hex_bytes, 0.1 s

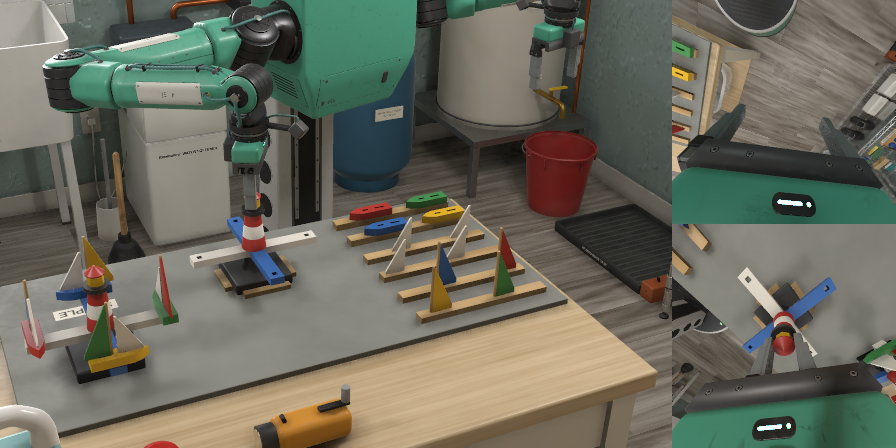R -143 817 1581, 1 100 0, -8 0 -100, 30. L 471 739 2001, 0 100 1, 78 -1 62, 110. Base. Camera 1833, 0 48 88, 100 -1 0

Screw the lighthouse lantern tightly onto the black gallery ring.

7F87FB8017EE7EB80DA40800800800800800800000800800800
